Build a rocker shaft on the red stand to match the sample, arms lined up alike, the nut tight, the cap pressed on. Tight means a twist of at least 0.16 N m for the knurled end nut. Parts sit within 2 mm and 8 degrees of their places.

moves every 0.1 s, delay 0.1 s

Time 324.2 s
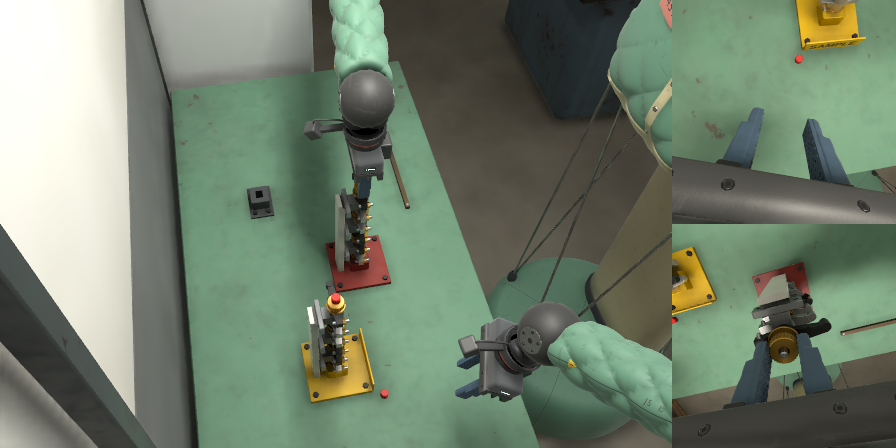C555 R515743439500600500507500600027e521676565 L553765357459591507517500599040e650654272

R501499502500558500500
R501499501500559500500e501512496
R501499501500558500500
R501499501500558500500
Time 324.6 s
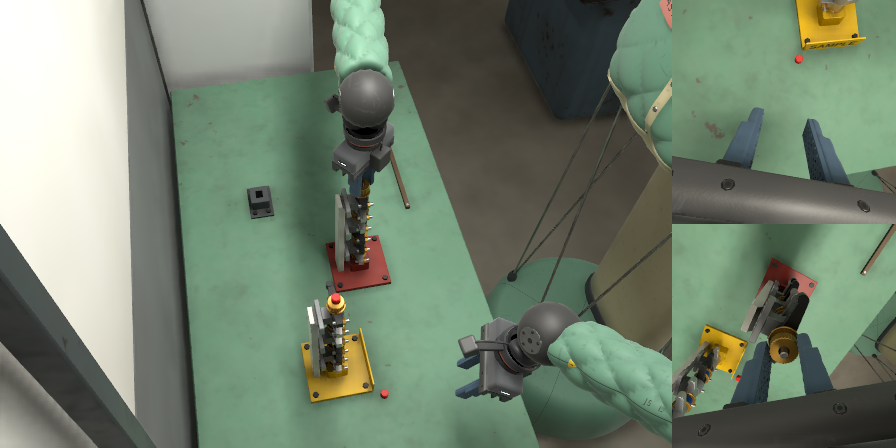C555 R515743439500600500579500561027e522681565 L553765357459591507517500599040e650654272

R501499501500558500500
R501499501500558500500e501511494
R501499502500559500500
R501499502500558500500
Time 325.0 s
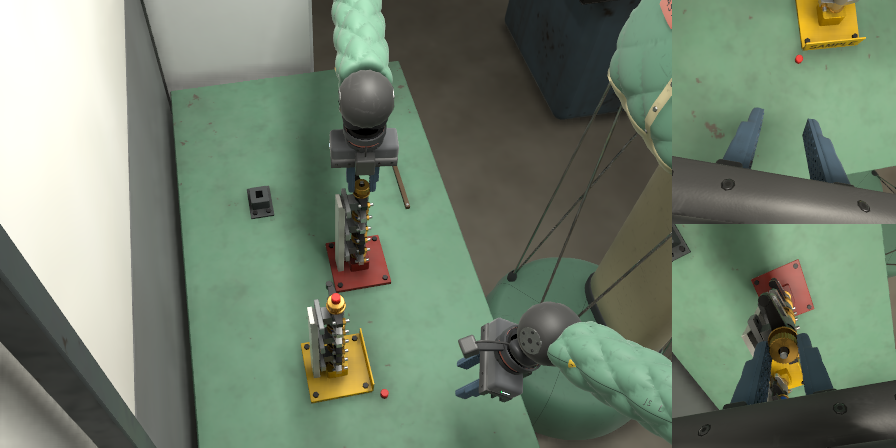C555 R515743439500600500600500493027e523685565 L553765357459591507517500599040e650654272

R501499501500558500500
R501499501500559500500
R501499501500558500500e502513493
R501499502500558500500
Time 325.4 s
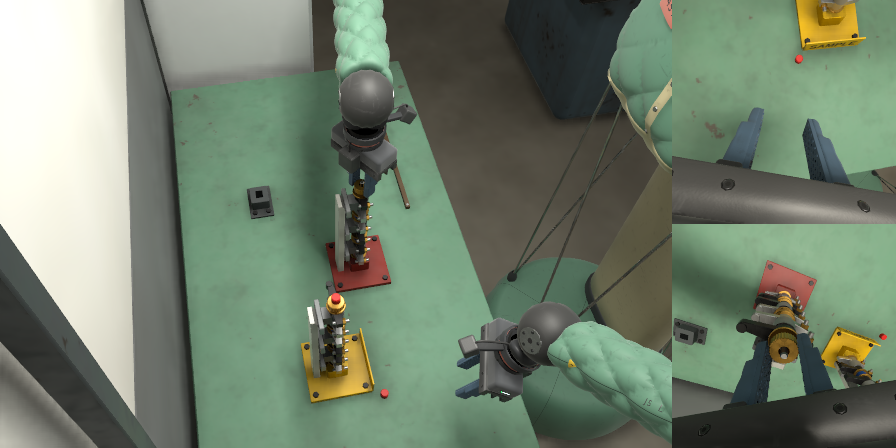C555 R515743439500600500552500415027e525692565 L553765357459591507517500599040e650654272

R501499501500557500500
R501499501500558500500
R501499501500559500500
R501499502500558500500e504516494
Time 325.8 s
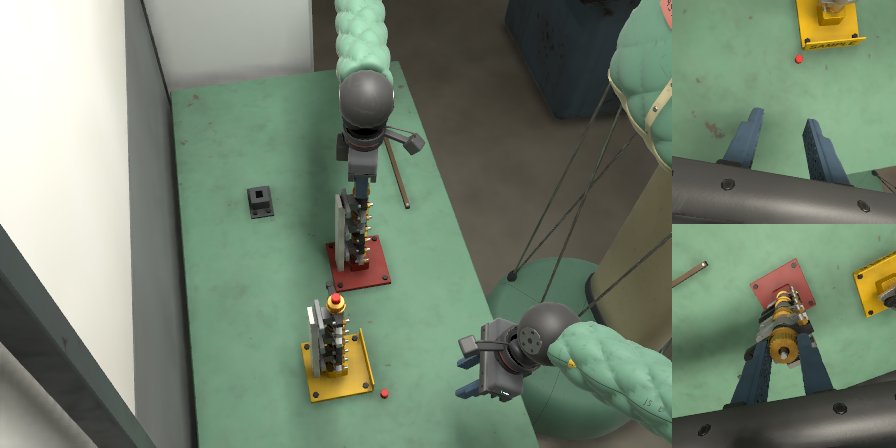C555 R515743439500600500472500404027e527700565 L553765357459591507517500599040e650654272

R501499501500558500500
R501499501500559500500
R501499501501552500500
R501499501500544500500e504513493
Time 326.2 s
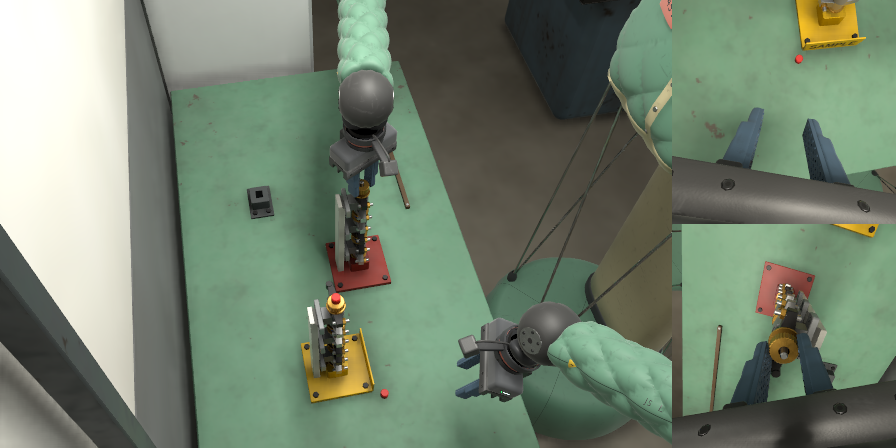C555 R515743439500600500416500446027e529705564 L553765357459591507517500599040e650654272

R501499501500529500500
R501499502500513500500
hold
hold
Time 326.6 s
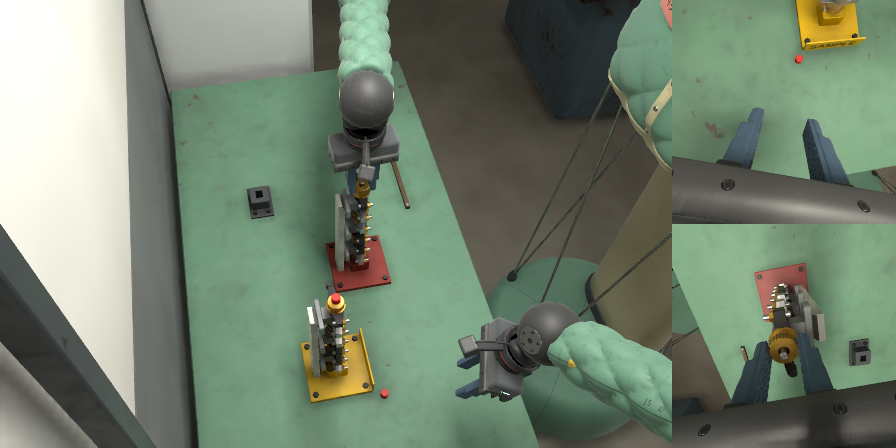C555 R515743439500600500403500478027e530709563 L553765357459591507517500599040e650654272

R501499501500498500510
R501499501500486500500
R501498501500472500500
R501498501500457500500
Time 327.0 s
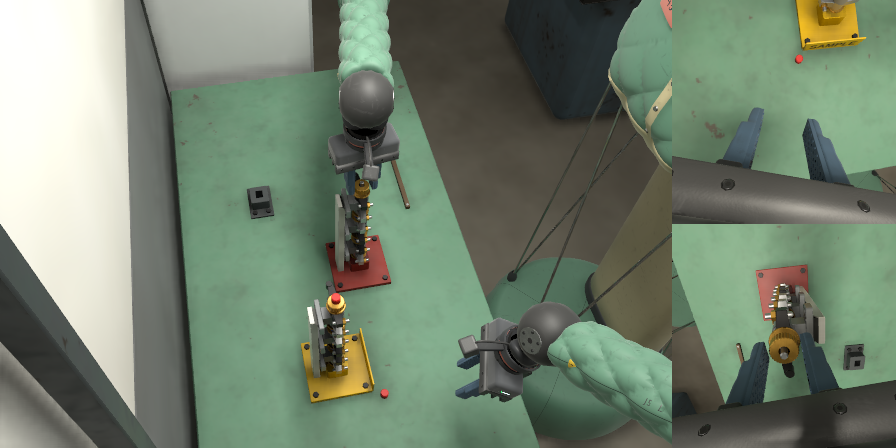C555 R515743439500600500409500459037e529707563 L553765357459591507517500599040e650654272

R501498501500447500500e492482499
R501499502500443500500
R501498502500441500500
R501498501500442500500e494485499
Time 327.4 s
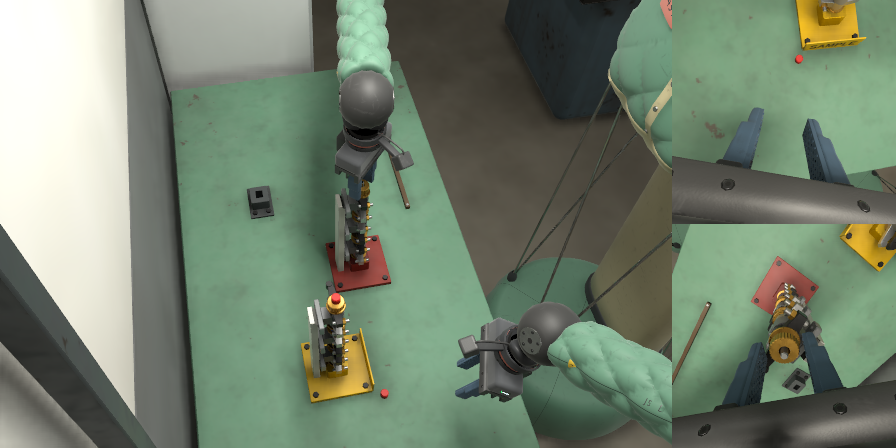C555 R515743439500600500465500406037e527700565 L553765357459591507517500599040e650654272

R501498501500442500500
R501498501500442500500e494483498
R501499501500442500500
R501498501500441500500
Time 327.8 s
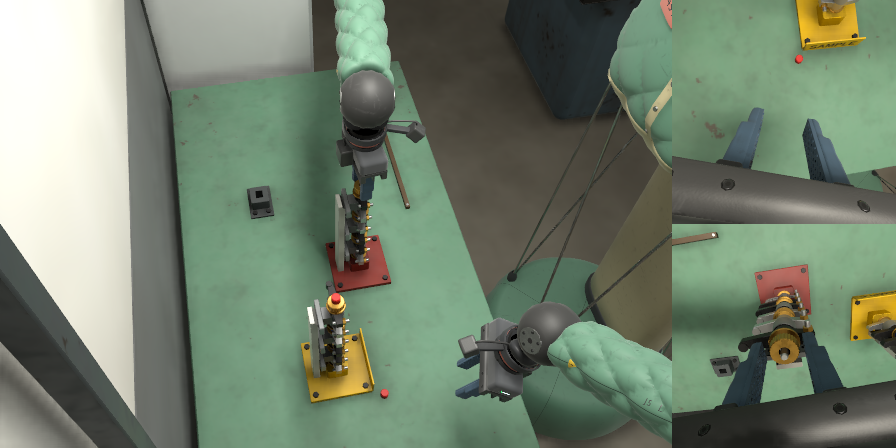C555 R515743439499600500546500411037e525693565 L553765357459591507517500599040e650654272

R501499501500442499500
R501498502500443500500e495486496
R500499502500441500500
R501498501500441500500
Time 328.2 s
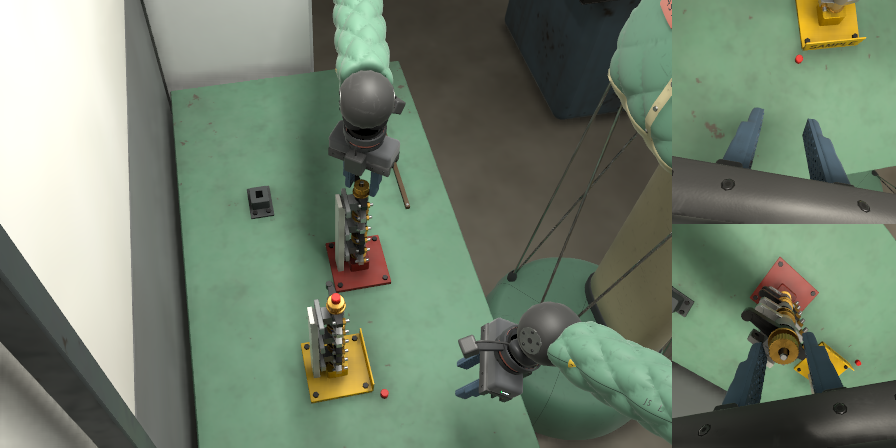C555 R515743439500600500597500475037e523687566 L553765357459591507517500599040e650654272

R501499501500442500500e496488495
R501498501500442500500
R501498501500443500500
R501499501500441500500
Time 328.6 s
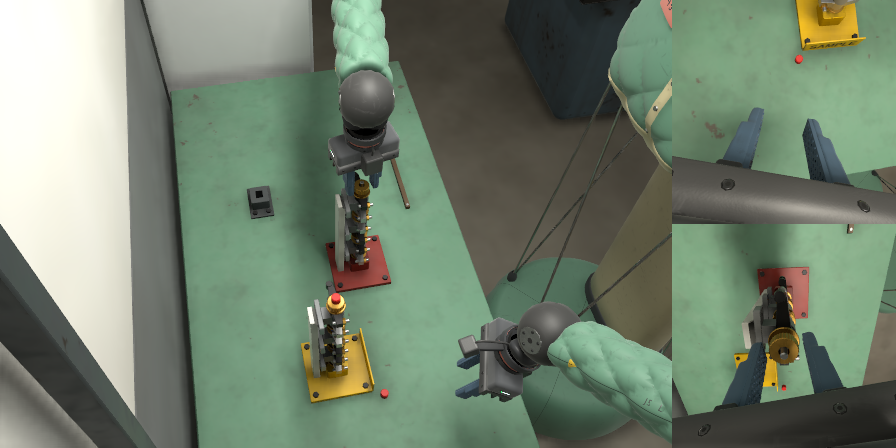C555 R515743439500600500583500555037e522681565 L553765357459591507517500599040e650654272

R501498501500442500500e496488496
R501498502500442500500
R501498502500443500500
R501499501500441500500e497491495
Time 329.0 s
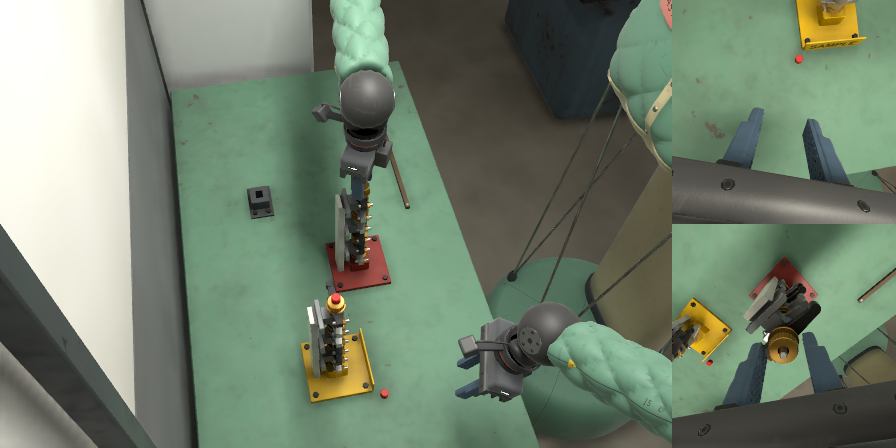C555 R515743439500600500516500599037e521677565 L553765357459591507517500599040e650654272

R501499501500441500500
R500498501500442500500
R501499501500442500500e497490495
R501499501500442500500
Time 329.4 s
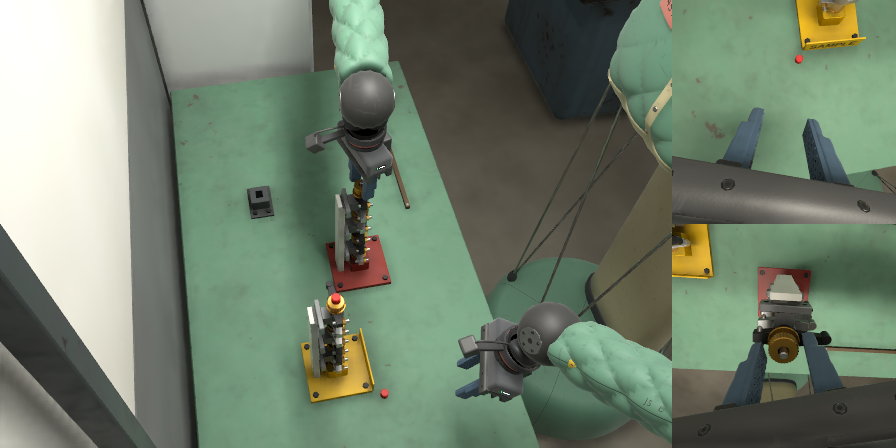C555 R515743439500600500437500578037e520672564 L553765357459591507517500599040e650654272

R501498501500448500500
R501499502500460499492
R501498501499487500500
R501498501499516500500
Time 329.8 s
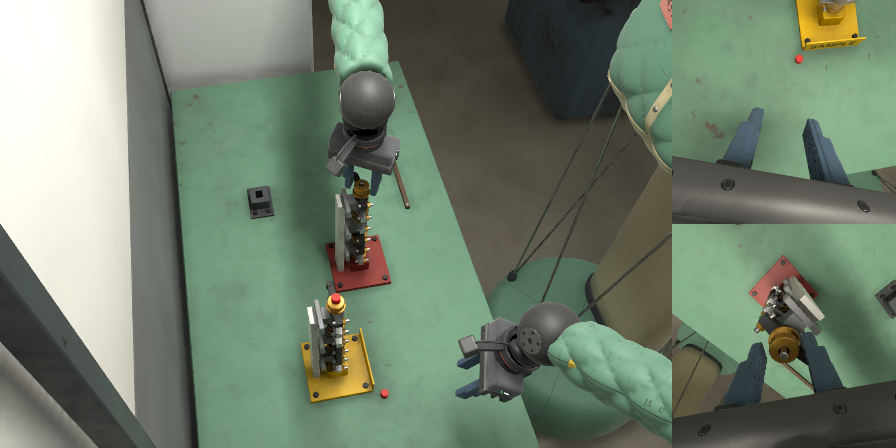C555 R515743439500600500406500535036e520670564 L553765357459591507517500599040e650654272

R501498501500539500500e500508497
R501499502500551500492
R501500501500557500500e500509496
R501500501500557500500
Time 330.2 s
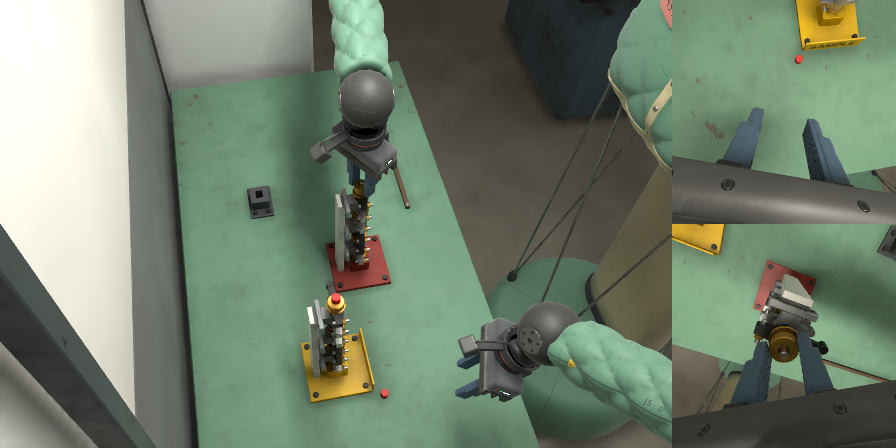C555 R515743439500600500439500579027e520672565 L553765357459591507517500599040e650654272

R501500501500559500500
R501500502500558500492
R501500502500558500500
R501500501500558500500e501512496
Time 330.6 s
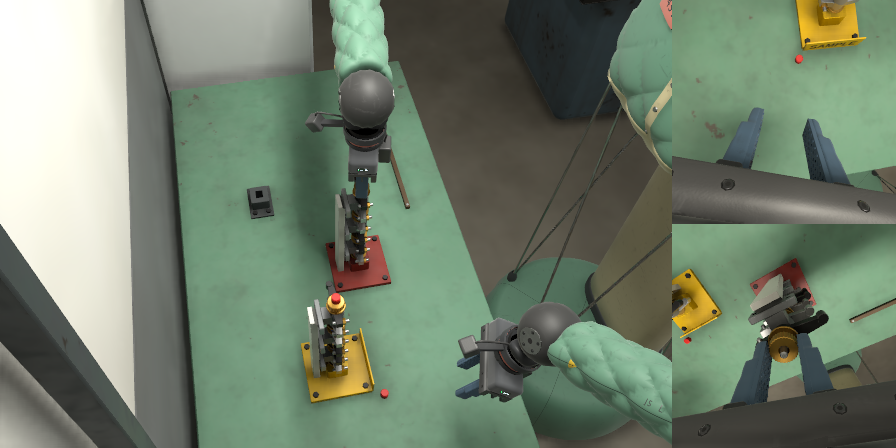C555 R515743439500600500528500596027e521678565 L553765357459591507517500599040e650654272

R501500501500558500500
R501500501500558500500
R501500502500558500500
R501500502500559500500e502514496
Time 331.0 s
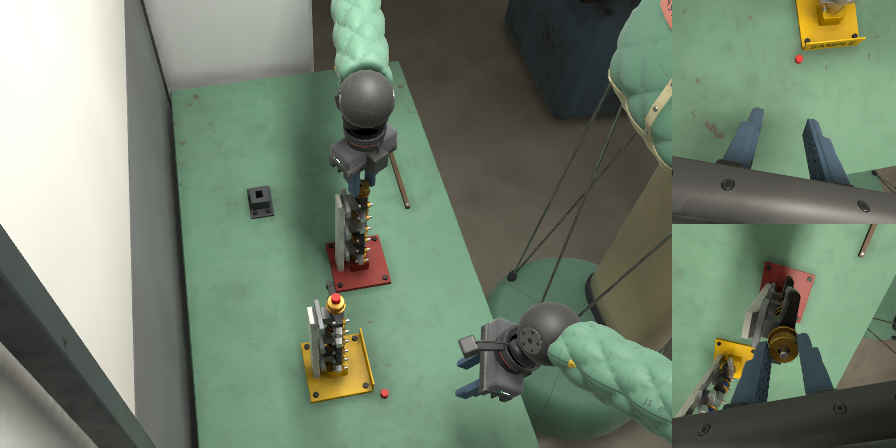C555 R515743439500600500590500544027e522683566 L553765357459591507517500599040e650654272

R501500502500559500500
R501500501500558500500
R501500501500558500500e502514495
R501500501500557500500
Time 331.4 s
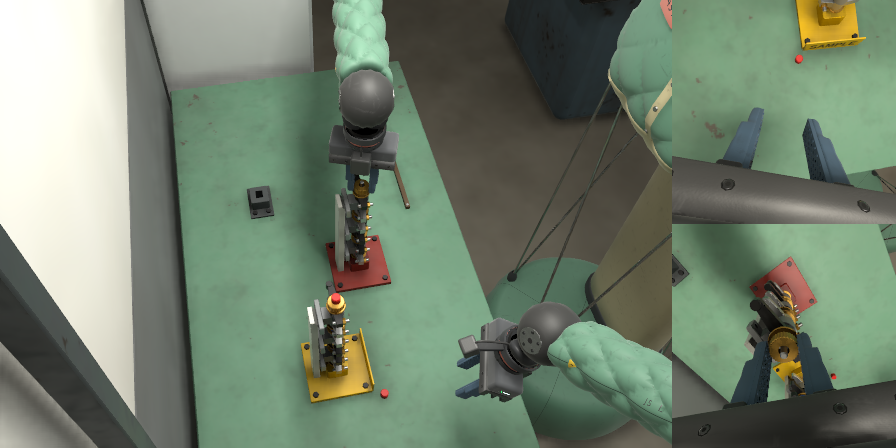C555 R515743439500600500596500473027e523687566 L553765357459591507517500599040e650654272

R501500502500559500500
R501500502500558500500
R501500501500559500500e503516495
R501500501500559500500
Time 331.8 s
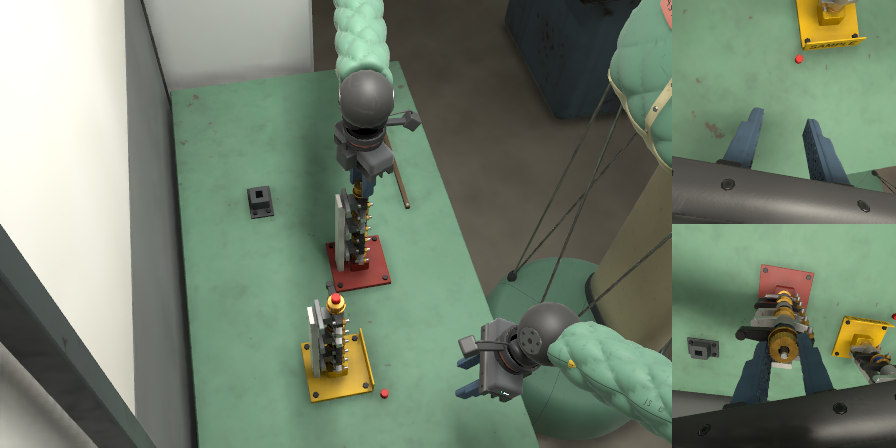C555 R515743439500600500534500406027e525694565 L553765357459591507517500599040e650654272

R501500501500558500500
R501500502500558500500e505519494
R501500501500558500500
R502500501500558500500e505518494
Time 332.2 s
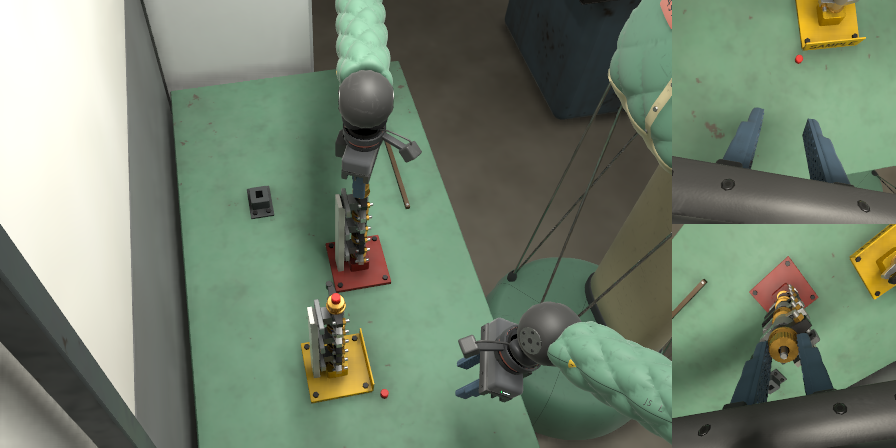C555 R515743439500600500452500412027e527701565 L553765357459591507517500599040e650654272

R502500501500557500500
R501500501500552500500
R501500501500543500500
R501500501500528500500e502508494
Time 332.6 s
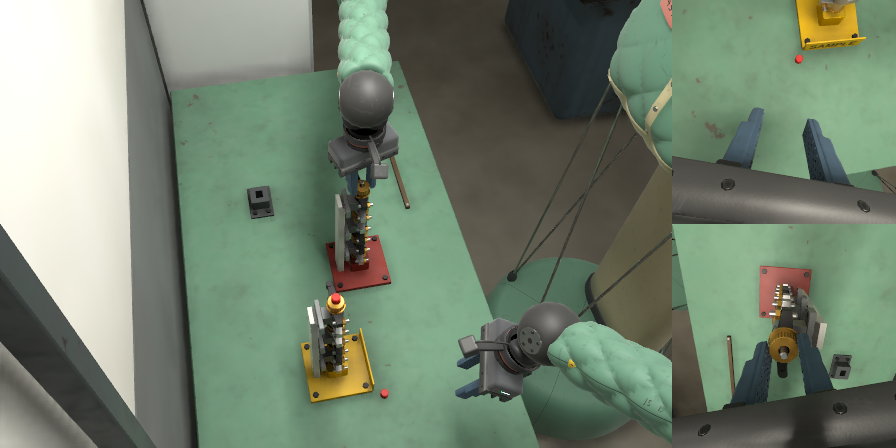C555 R515743439500600500406500466027e530708563 L553765357459591507517500599040e650654272

R501500501500513500500
R501500501500503500500
hold
R501500501500500500510
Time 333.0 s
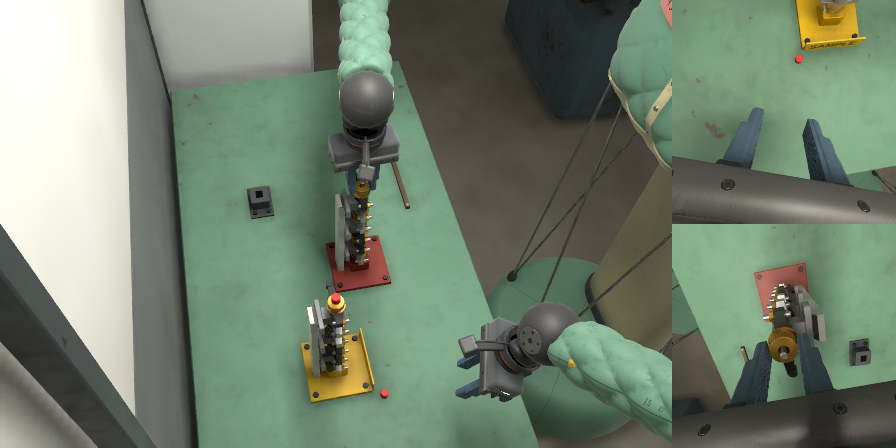C555 R515743439500600500402500478027e530708563 L553765357459591507517500599040e650654272

R501499501500491500500
R501498501500477500500
R501497502500462500500
R501498502500450500500
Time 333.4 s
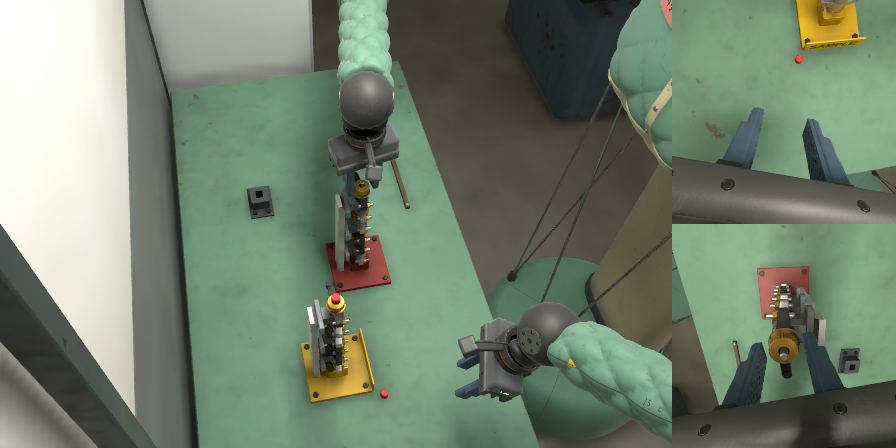C555 R515743439500600500409500458037e529707563 L553765357459591507517500599040e650654272

R501498502500444500500e492481499
R501498501500442500500
R501498501500441500500
R501499501500441500500e494484498
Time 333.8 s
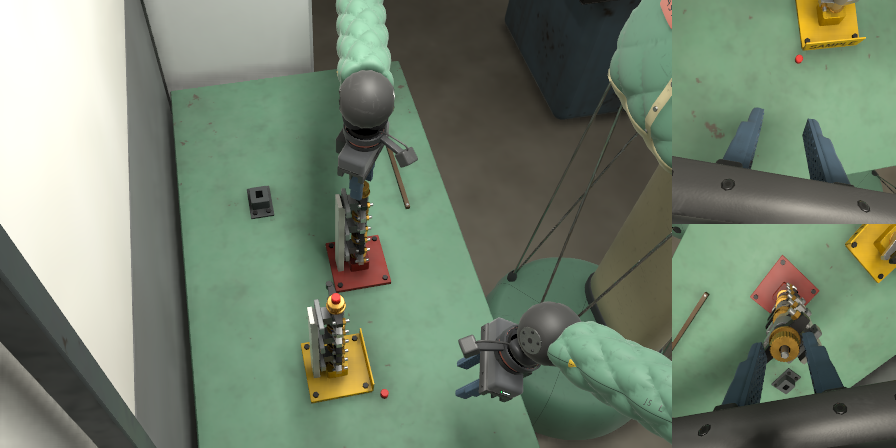C555 R515743439500600500477500403037e526698565 L553765357459591507517500599040e650654272

R501498501500442500500
R501498501500441500500
R501498501500442499500e494484497
R501499501500442499500
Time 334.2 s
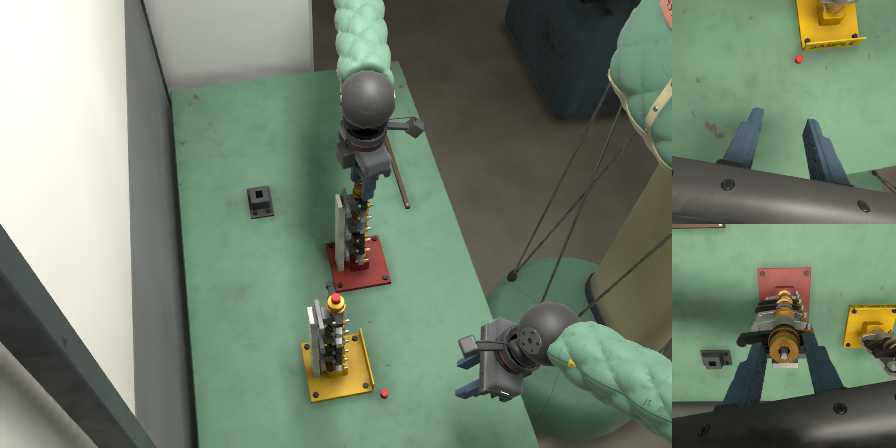C555 R515743439500600500548500412037e525693565 L553765357459591507517500599040e650654272

R501498501500442500500
R501499502500443500500
R501498502500442500500e496487497
R501499501500441500500
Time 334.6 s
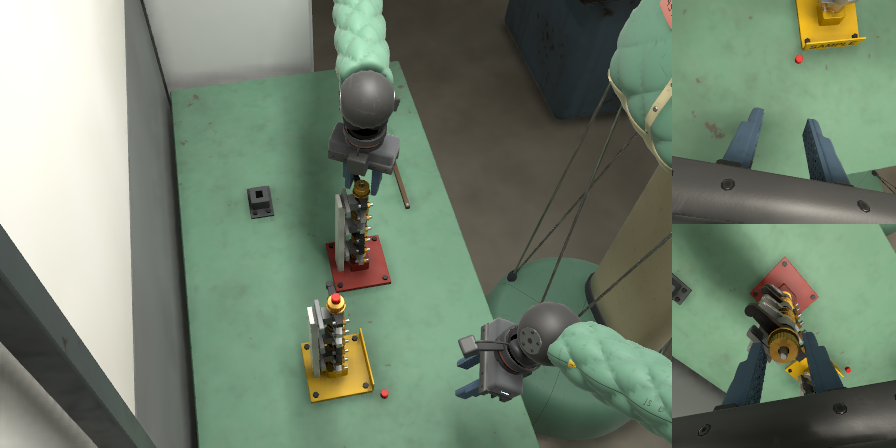C555 R515743439500600500599500487037e523686565 L553765357459591507517500599040e650654272

R500498501500442500500
R501499501500442500500e496489496
R501498502500442500500
R501498501500442500500
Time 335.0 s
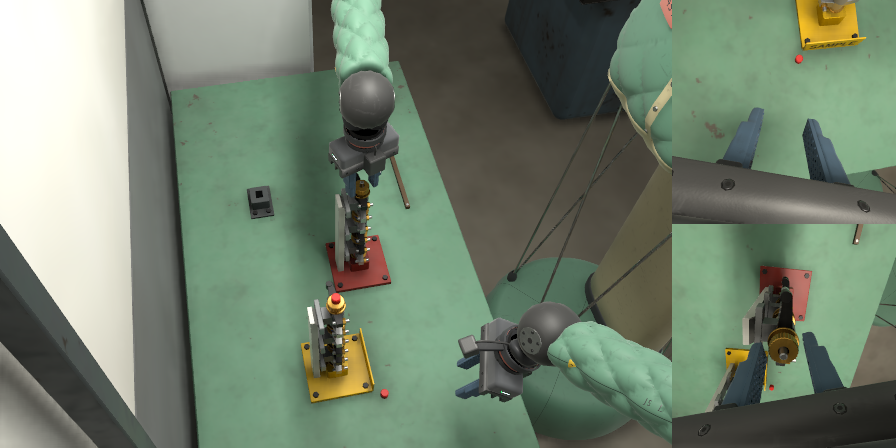C555 R515743439500600500576500565037e522680565 L553766357459591507517500599040e650654272

R501499501500442500500e497490495
R501499501500442500500
R500498501500441500500
R501499501500442500500
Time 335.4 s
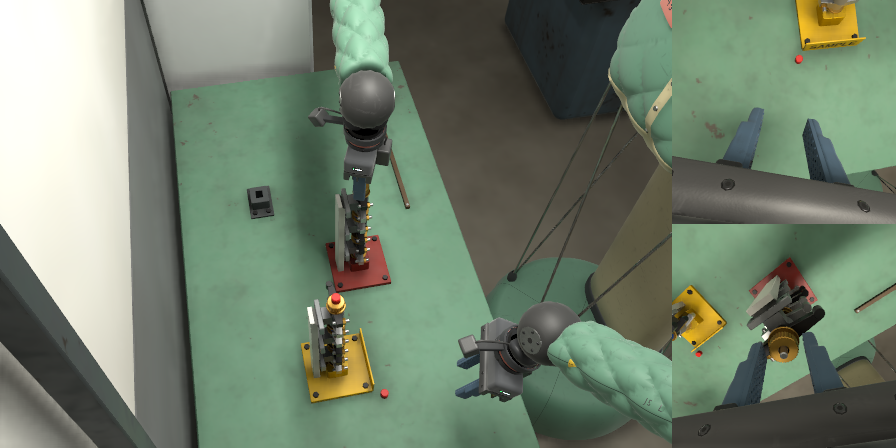C555 R515743439500600500502500600037e521676565 L553765357459591507517500599040e650654272

R501498501500442500500e497490496
R501498502500442500500
R501498502500443500500
R501498501500446500500
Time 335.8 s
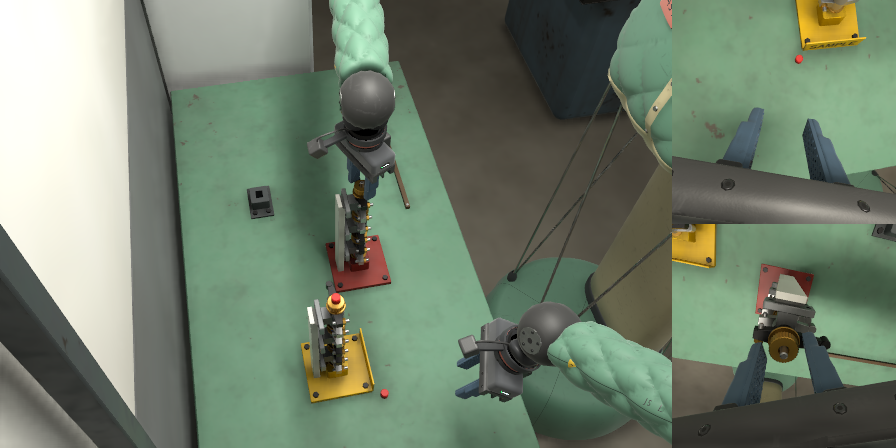C555 R515743439500600500435499576037e520672565 L553765357459591507517500599040e650654272

R501499501500455499500e498495496
R501499501500474499492
R501499501500503500500
R501499501500530500500
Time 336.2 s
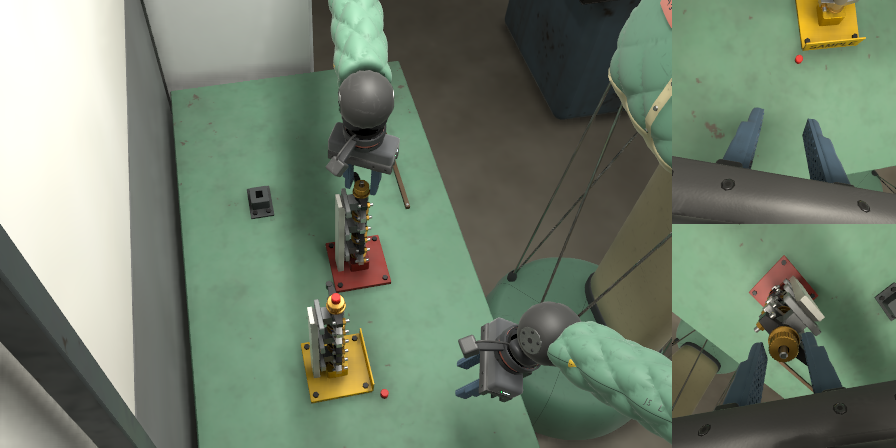C555 R515743439500600501408500539029e520670564 L553765357459591507517500599040e650654272

R501499501499547500492e500507498
R501499502499556501500
R501499502500558501500
R501499501500558500500
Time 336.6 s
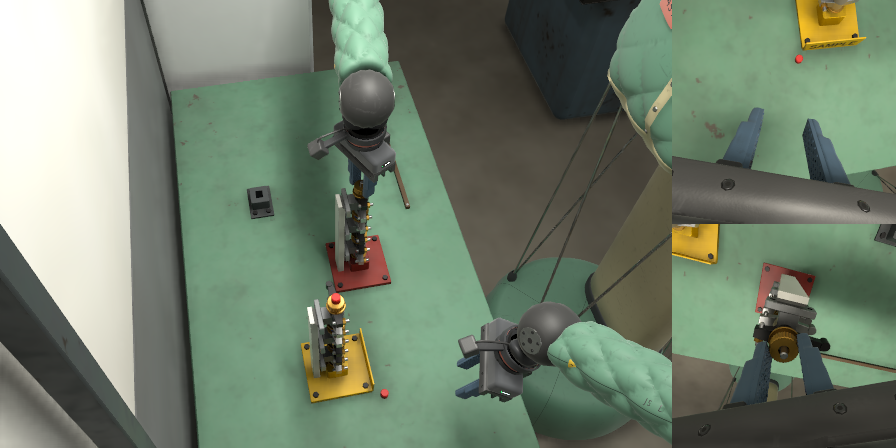C555 R515743439500600500449500586027e520671565 L553765357459591507517500599040e650654272

R501499501500558500492
R501499501500558500500e501512497
R501499501500559500500
R501499501500558500500
